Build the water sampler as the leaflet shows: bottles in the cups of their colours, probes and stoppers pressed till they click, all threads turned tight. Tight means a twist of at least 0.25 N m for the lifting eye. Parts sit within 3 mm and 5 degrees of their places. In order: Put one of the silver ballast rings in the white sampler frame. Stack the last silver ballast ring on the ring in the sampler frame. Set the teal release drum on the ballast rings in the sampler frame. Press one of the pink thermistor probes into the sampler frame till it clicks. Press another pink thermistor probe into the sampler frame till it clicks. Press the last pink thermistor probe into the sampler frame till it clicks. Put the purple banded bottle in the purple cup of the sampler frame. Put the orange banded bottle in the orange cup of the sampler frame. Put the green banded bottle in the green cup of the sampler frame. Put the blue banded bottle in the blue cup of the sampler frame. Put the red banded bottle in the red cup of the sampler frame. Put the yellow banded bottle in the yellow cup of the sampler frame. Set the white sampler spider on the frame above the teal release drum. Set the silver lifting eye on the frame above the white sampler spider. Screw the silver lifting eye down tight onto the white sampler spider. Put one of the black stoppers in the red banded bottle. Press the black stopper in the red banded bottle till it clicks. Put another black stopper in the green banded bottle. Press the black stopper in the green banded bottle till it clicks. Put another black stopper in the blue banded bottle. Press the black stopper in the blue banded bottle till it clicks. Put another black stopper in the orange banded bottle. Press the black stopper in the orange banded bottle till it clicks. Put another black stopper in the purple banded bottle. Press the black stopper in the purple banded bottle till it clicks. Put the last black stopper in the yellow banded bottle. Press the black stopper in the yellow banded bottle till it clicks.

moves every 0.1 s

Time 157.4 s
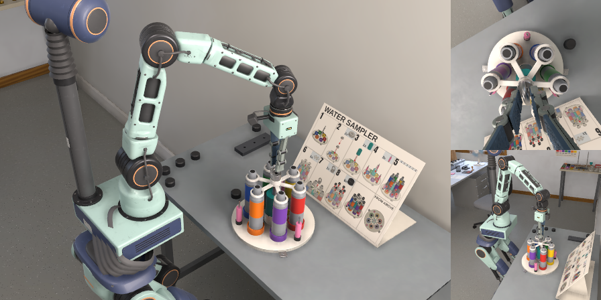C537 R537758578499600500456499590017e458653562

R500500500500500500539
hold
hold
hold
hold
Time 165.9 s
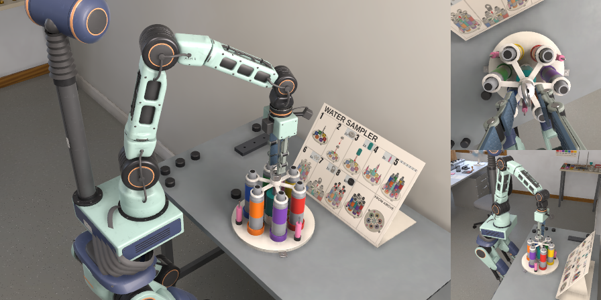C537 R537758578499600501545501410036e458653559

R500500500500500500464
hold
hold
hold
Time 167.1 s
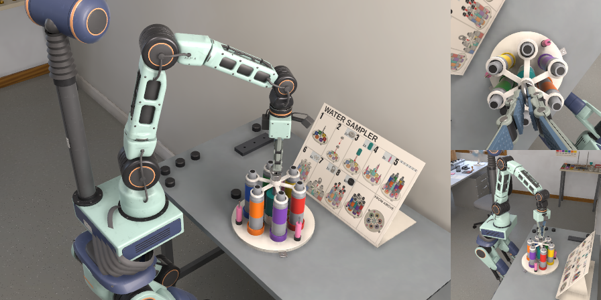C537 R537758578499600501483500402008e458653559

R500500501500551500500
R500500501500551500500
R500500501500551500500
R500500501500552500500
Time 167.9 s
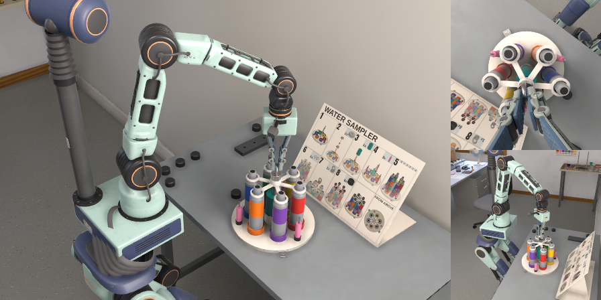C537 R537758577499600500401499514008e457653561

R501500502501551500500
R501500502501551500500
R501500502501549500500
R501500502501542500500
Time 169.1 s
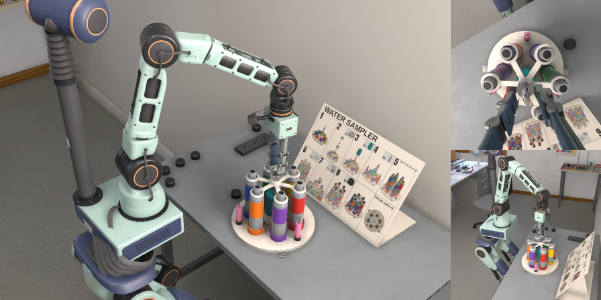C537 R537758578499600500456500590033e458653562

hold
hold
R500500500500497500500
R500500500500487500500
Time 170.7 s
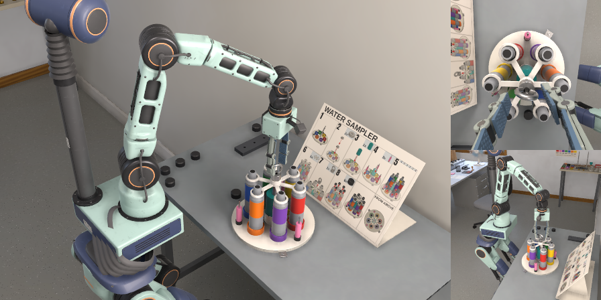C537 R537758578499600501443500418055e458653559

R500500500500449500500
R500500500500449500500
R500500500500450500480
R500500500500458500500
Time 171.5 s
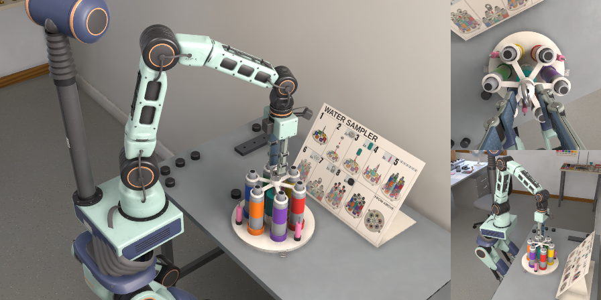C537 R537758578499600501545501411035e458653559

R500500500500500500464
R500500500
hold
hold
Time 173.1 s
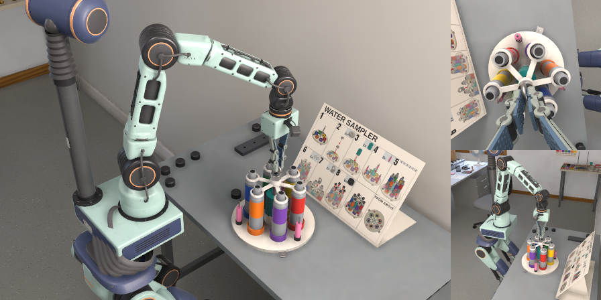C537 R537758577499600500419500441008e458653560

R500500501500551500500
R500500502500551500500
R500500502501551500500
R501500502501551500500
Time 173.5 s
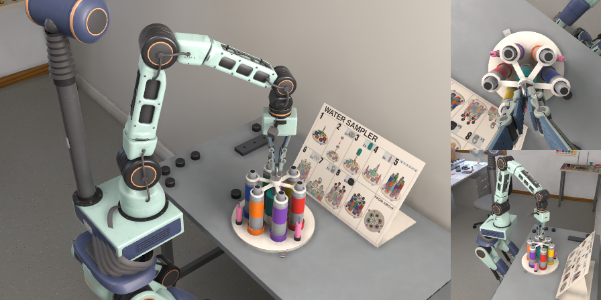C537 R537758577499600500401499514008e457653560

R501500502501551500500
R501500502501551500500
R501500502501550500500
R501500502501542500500
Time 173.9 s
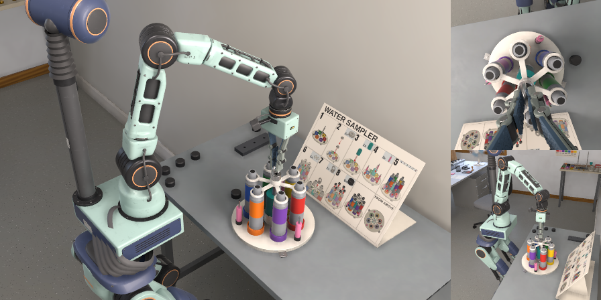C537 R537758577499600500430499571008e458653561

R501500502501533500500
R502500501501519500500
hold
hold
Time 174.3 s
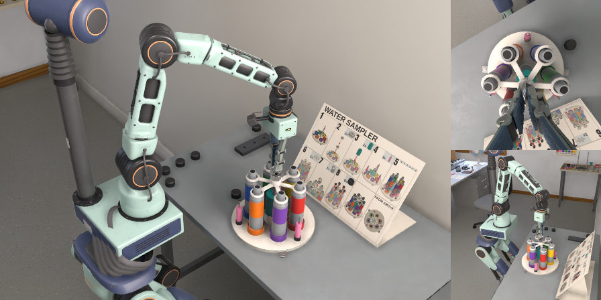C537 R537758577499600500456499590008e458653562

R502500501500500500540
R502500501500500500540
R500500501500499500540
R499500500500499500535
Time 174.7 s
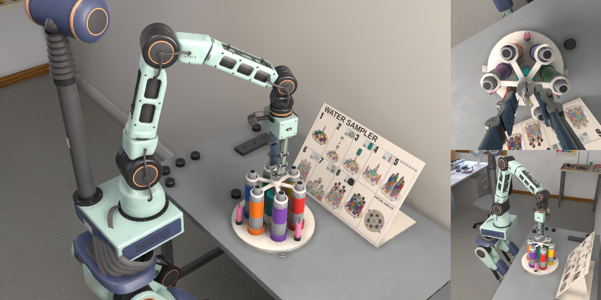C537 R537758578499600500455499590040e458653562

hold
hold
R500500500500498500500
R500500500500488500500
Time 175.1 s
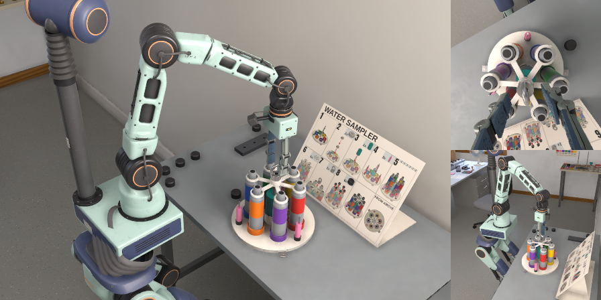C537 R537758578499600500454499589055e458653562

R501500500500475500500
R501500500500462500500
R500500500500453500500
R499500500500450500500
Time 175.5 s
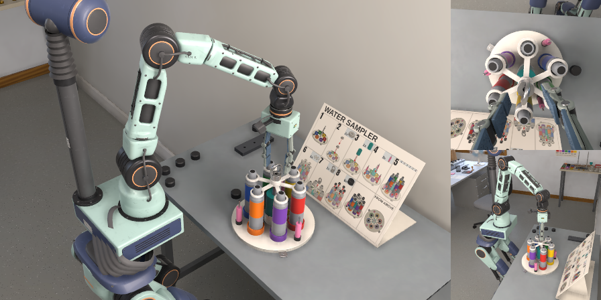C537 R537758578499600500416499554055e458653561

R500500500501449500500
R500500500501448500500
R500500499500449499500
R500500500500449499500
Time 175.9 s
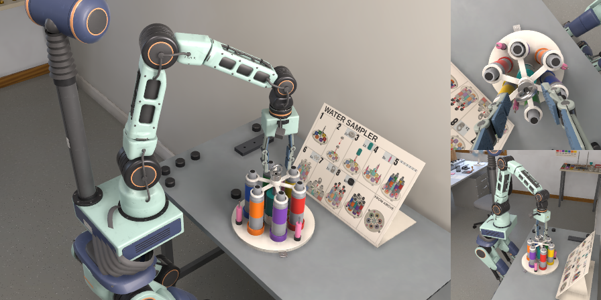C537 R537758578500600501404500471055e458653560

R500500500500449500500
R500500500499450500500
R500500500499450500500
R500500500500449500500
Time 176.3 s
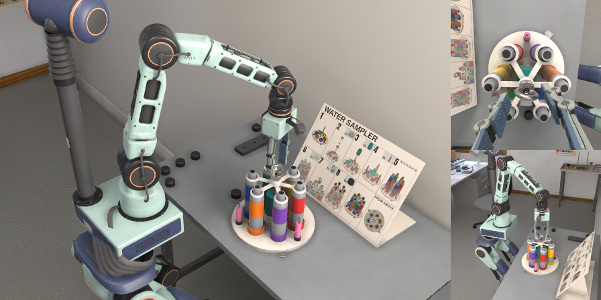C537 R537758578500600500451500413055e458653560

R501500500500448500500
R500500500500450500500
R500500500500451500480
R500500500500458500500
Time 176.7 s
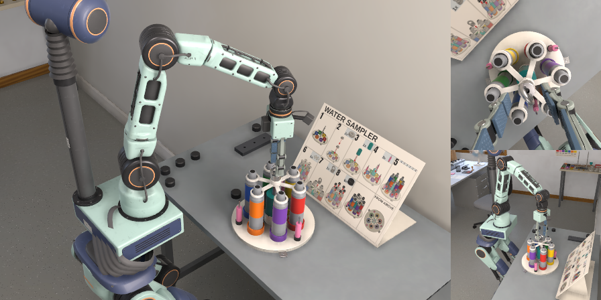C537 R537758578499600501523501403051e458653559

R500500499500468500500
R500500500500482500500
hold
hold
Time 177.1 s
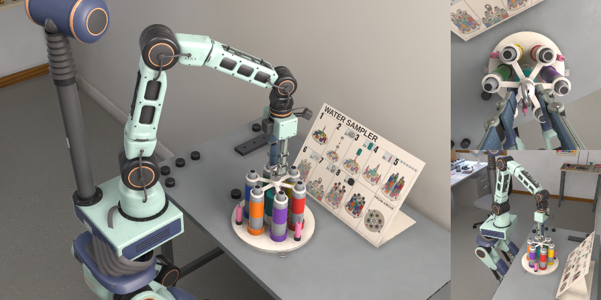C537 R537758578499600501544501410035e458653559

R500500500500500500464
hold
hold
hold
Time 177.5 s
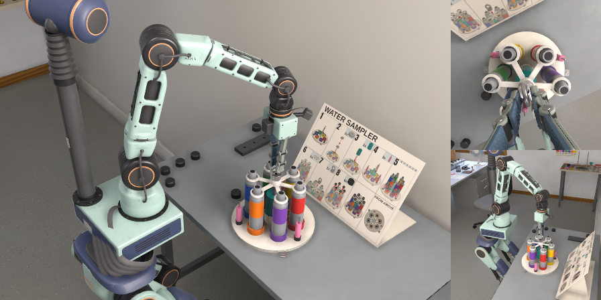C537 R537758578499600501544501410011e458653559

hold
hold
R500500500500502500500
R500500500500513500500
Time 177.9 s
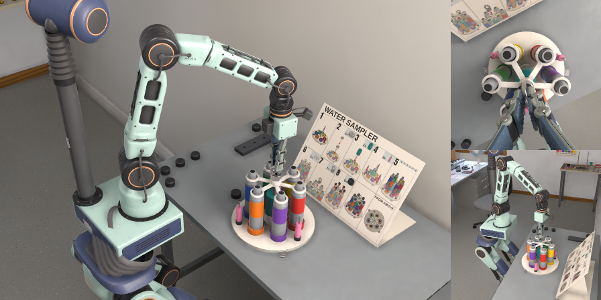C537 R537758578499600501541501409008e458653559

R500500500500526500500
R500500500500538500500
R500500500500547500500
R500500500500550500500
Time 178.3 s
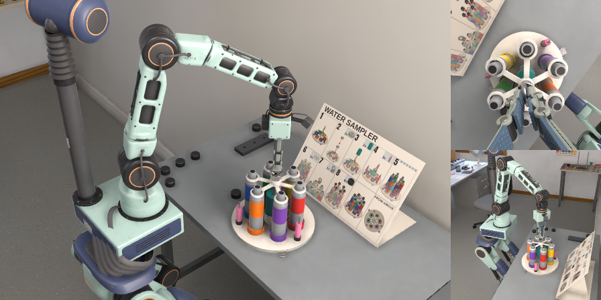C537 R537758578500600501483500402008e458653560

R500500501500550500500
R500500501500551500500
R500500501500552500500
R500500501501551500500
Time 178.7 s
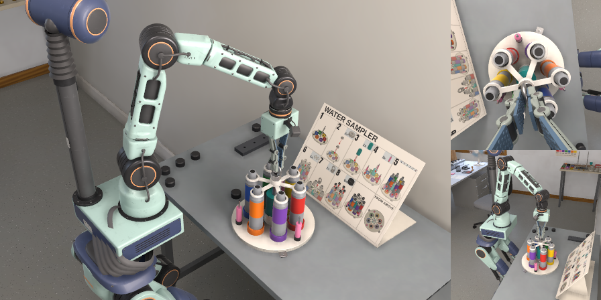C537 R537758577500600500425500434008e458653560

R500500502501551500500
R500500502501551500500
R500500502501551500500e502500498
R501500502501551500500
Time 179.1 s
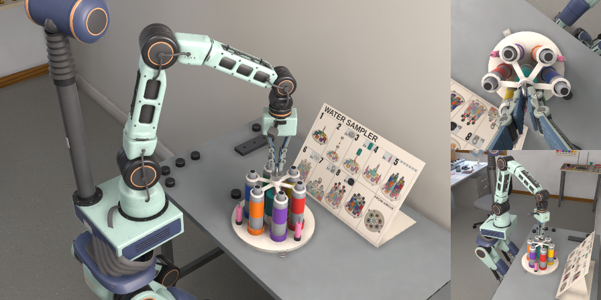C537 R537758577499600500401499513008e458653560

R501500502501551500500
R501500502501551500500
R501500502501549500500
R501500502501543500500
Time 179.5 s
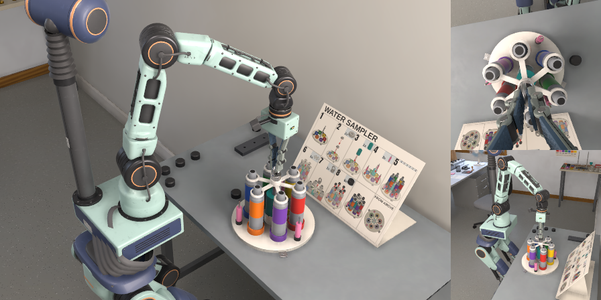C537 R537758577499600500436499577008e458653561

R502500502501533500500
R502500502501519500500
hold
hold
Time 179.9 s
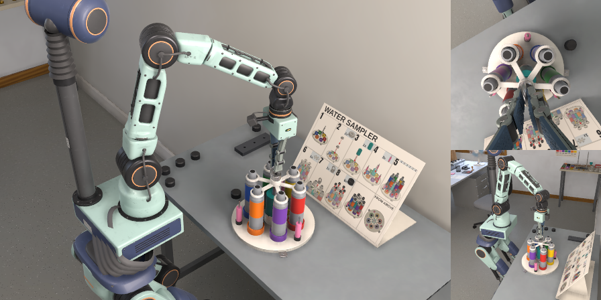C537 R537758577499600500456499590008e458653561

R502500501500500500540
R502500501500500500540
R502500501501499500540
R500500500501499500540
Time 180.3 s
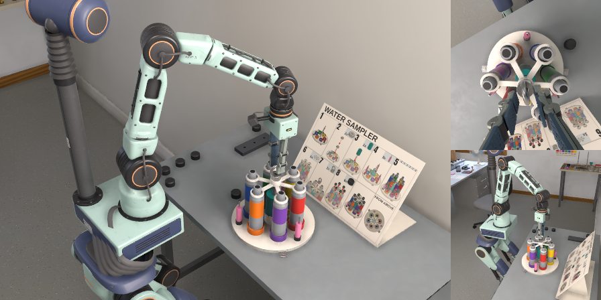C537 R537758578499600501456499590035e458653561

hold
hold
hold
hold
R500500500500498500500
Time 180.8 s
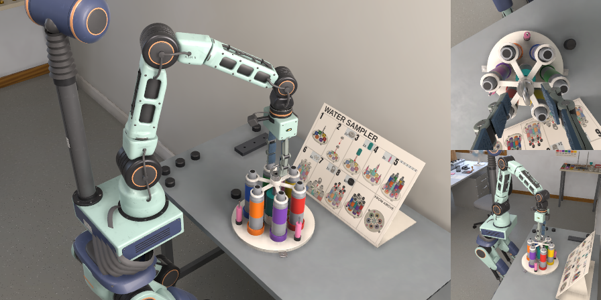C537 R537758578499600501455499589056e458653561

R500500500500488500500
R500500500500475500500
R500500500500462499500
R500500500500453499500
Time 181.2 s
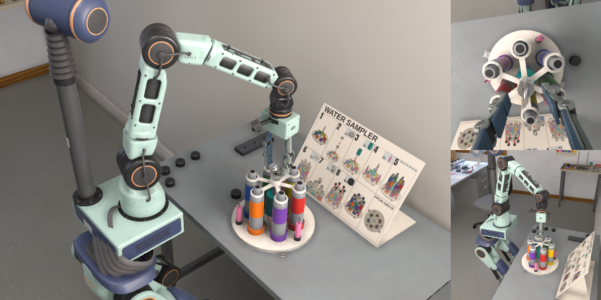C537 R537758578499600501421499562056e458653561

R500500500500449500500
R500500500499449500500
R500500500500449500500
R500500500500450500500
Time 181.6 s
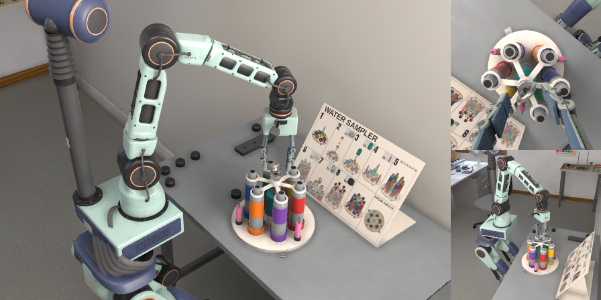C537 R537758578499600501401499490056e458653560

R500500500500449500500
R500500500500449500500
R500500500500449500500
R500500500500450500500
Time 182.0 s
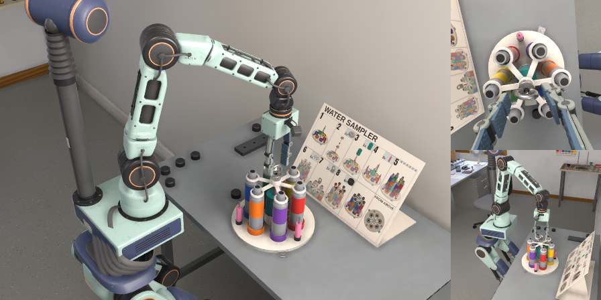C537 R537758578499600501435500424056e458653560

R500500500500449500500
R500500500500449499500
R500500500500449499500
R500500500500450500480
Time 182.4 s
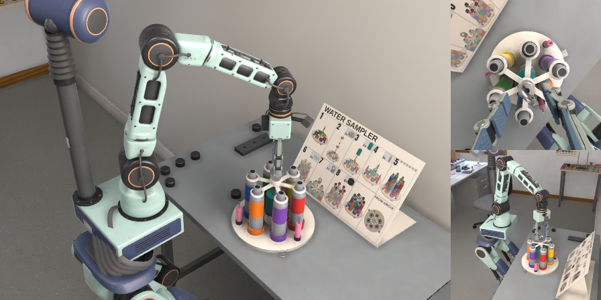C537 R537758578500600501506501400056e458653559

R500500500499458500500
R500500500500467500500
R500500500500482500500
R500500500500494500500
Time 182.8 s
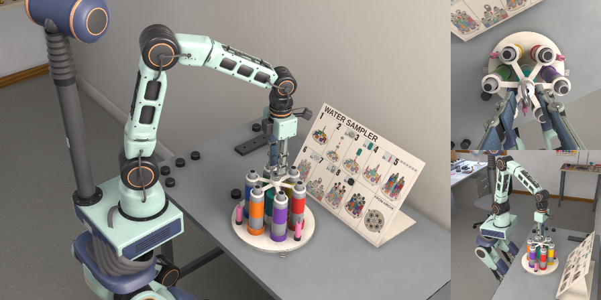C537 R537758578499600501544501410036e458653559

R500500500
R500500500500500500464
hold
hold
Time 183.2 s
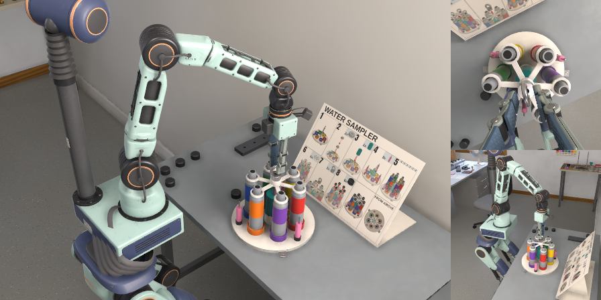C537 R537758578499600501545501411022e458653559

hold
hold
hold
R500500500500503500500
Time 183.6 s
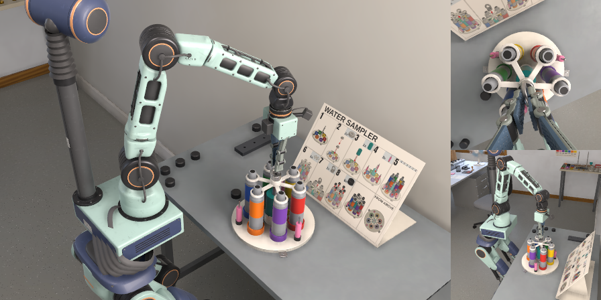C537 R537758578500600501544501410008e458653559

R500500500500513500500
R500500500500526500500
R500500500500538500500
R500500500500546500500
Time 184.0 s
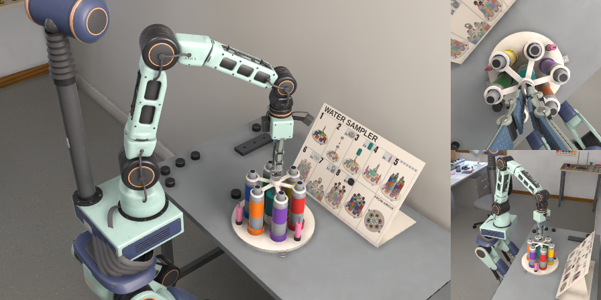C537 R537758578500600500502500400008e458653559

R500500501500550500500
R500500501500551500500
R500500501501552500500
R500500501501551500500
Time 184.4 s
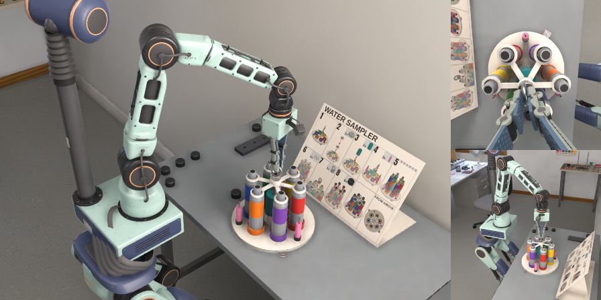C537 R537758577500600500440500420008e458653560

R500500501501551500500
R500500501501551500500
R500500502501552500500
R500500502501551500500
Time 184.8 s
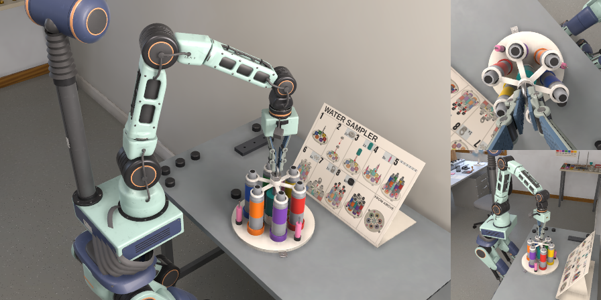C537 R537758577499600500401499485008e458653561

R501500502501551500500
R501500502501551500500
R501500502501551500500
R501500502501549500500
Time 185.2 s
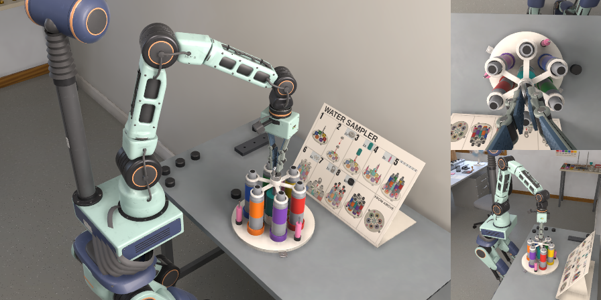C537 R537758577499600500424499565008e458653561

R501500502501543500500
R502500502501533500500
R502500502501519500500
hold
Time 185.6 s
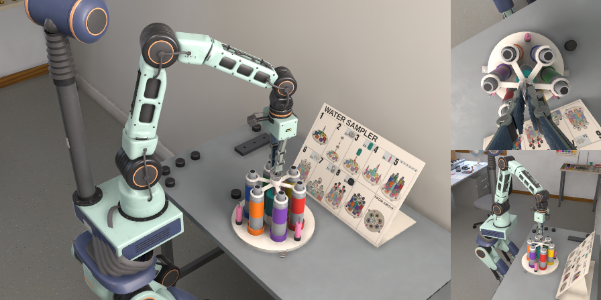C537 R537759577498600500456499590008e458653562

hold
R502500501500500499540
R502500501500500499540
R502500501501499500540
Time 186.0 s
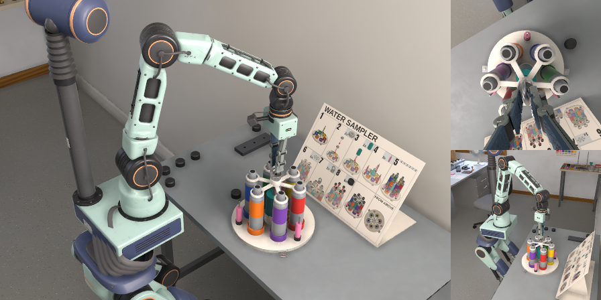C537 R537758578499600500456500590015e458653562

R500500500501499500540
R500500500500500500529
hold
hold
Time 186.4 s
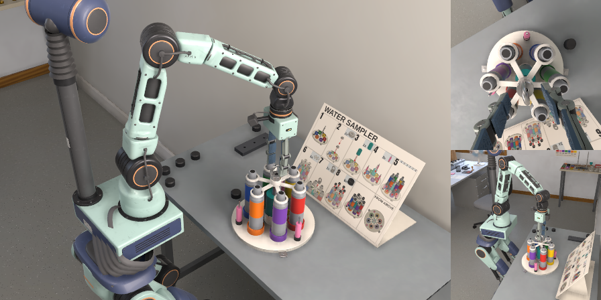C537 R537759578499600500456499590056e458653562

hold
R500500500500498500500
R500500500500487500500
R500500500500474500500
R500500499500462500500
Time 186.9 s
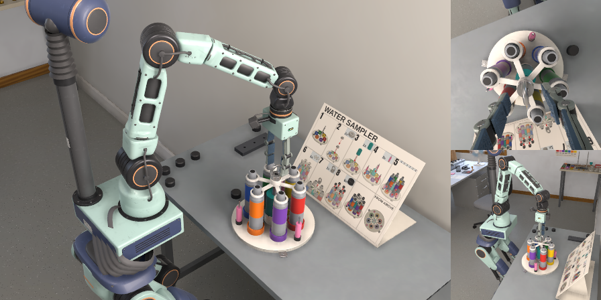C537 R537759578499600500439499579056e458653562

R500500500500453499500
R500500500500450499500
R499500500500449500500
R500500500500448500500
